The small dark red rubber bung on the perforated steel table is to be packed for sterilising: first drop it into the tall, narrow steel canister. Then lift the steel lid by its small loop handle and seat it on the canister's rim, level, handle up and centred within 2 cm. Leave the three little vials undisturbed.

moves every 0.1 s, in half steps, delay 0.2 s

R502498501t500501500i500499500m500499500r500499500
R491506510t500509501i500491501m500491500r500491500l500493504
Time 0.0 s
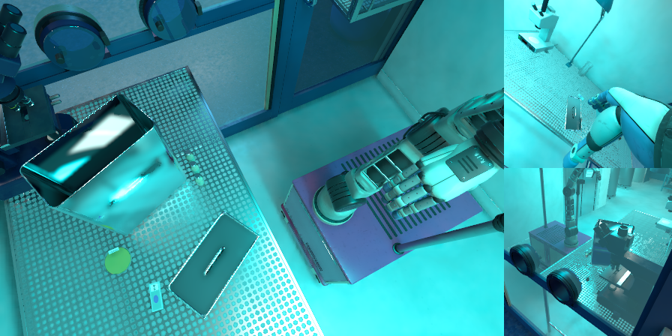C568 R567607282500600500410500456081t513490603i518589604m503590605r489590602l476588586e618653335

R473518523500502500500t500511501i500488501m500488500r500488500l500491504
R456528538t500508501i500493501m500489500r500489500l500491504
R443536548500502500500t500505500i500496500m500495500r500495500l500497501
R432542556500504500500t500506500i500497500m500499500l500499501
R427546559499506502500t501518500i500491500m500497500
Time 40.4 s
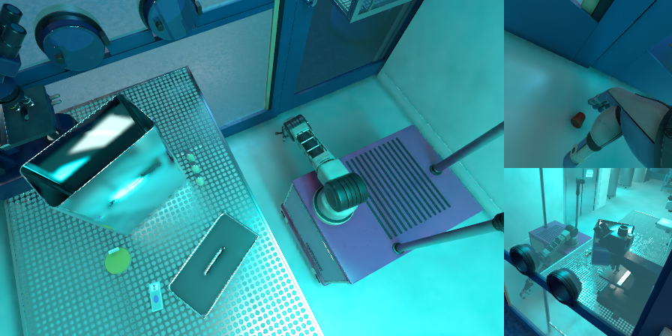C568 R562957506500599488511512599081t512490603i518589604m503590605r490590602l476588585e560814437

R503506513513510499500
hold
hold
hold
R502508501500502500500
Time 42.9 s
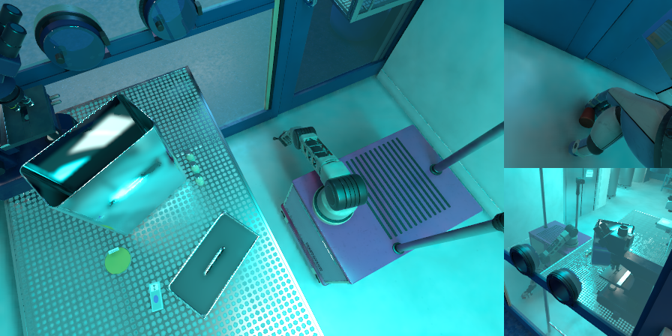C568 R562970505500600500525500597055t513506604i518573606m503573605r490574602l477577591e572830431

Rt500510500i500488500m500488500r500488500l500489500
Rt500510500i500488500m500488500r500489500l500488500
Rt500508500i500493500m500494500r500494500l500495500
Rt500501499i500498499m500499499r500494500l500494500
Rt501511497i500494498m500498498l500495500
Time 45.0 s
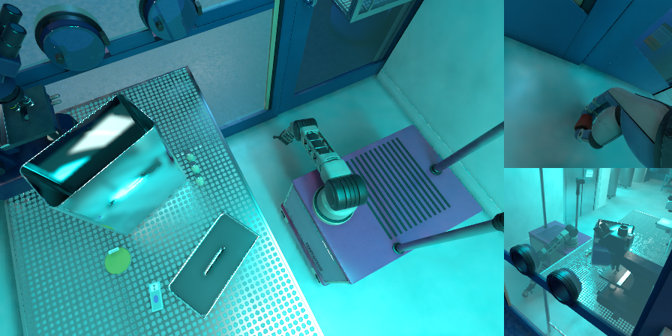C568 R562959503500600500526500597021t513523604i518556606m504557605r490549602l477551592e571815440

R500486500
hold
hold
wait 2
R497472495498494499500
R494444490496490501500e511434526
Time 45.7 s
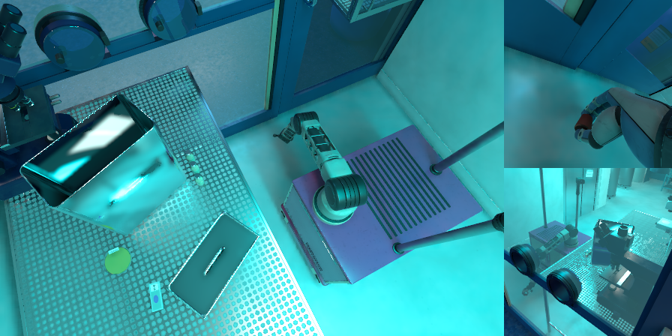C568 R562955503500600500526500597021t513523604i518556606m504556605r490549602l477551592e571810442

R494420486494490500500e514408531
R490408483494490500500
R488398482494488500500
R489394480494488500500
R489396480494490500500e505390512
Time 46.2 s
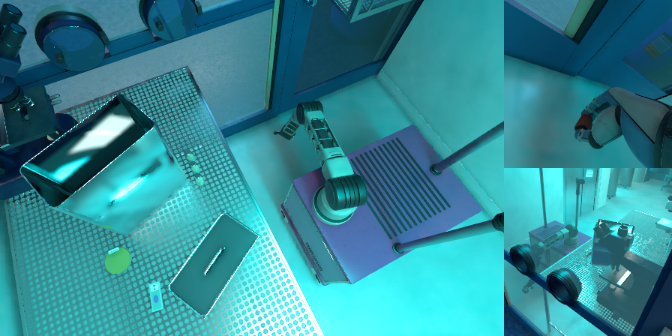C568 R560939500500600497518503598021t513523604i518556606m504556605r490549602l477551592e573791448

R487396480494490500500e505392505
R487394480494490500500e502392499
R489396480494490500500
R488394482494488500500
R486394482494488500500
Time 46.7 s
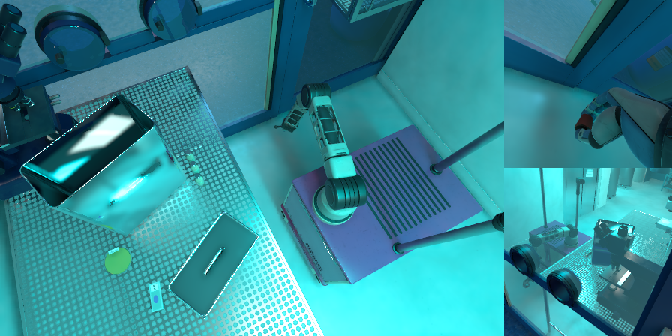C568 R556908494500600491507509599021t513523604i518556606m504556605r490549602l477551592e575755450

R489396480494490500500
R487394480494490500500e495398472
R487394480494488500500e495400465
R487396480494488500500e490402460
R485396479494490500500e484406454
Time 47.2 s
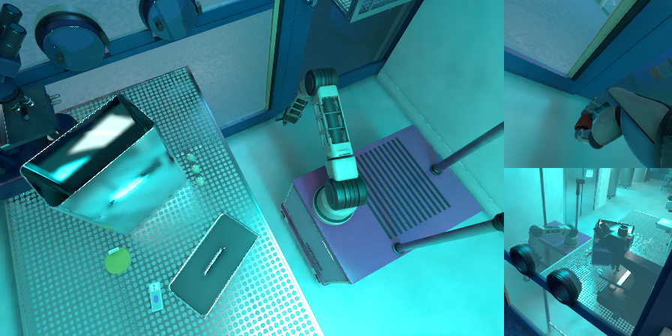C568 R552880489501599486497514599021t513523604i518556606m504556605r490549602l477551592e573727443

R481396478494490500500e481408449
R481396478494488500500
R481396478494488500500
R480396476498490501500
R480396474503490503500
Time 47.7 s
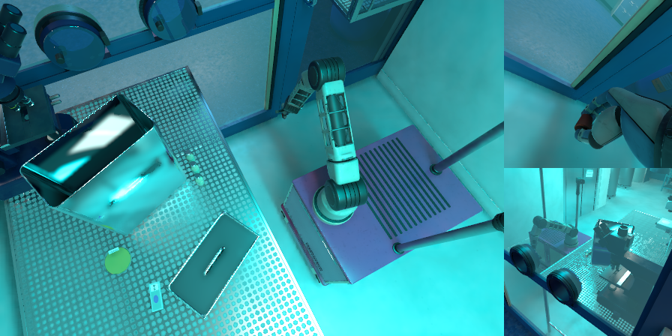C568 R548855484503598482487519597021t513523604i518556606m504556605r490549602l477551592e570706432

R480396474506488502500
R479398471506488502500
R477400471505488504500
R478400473505488504500
R477400473505488504500
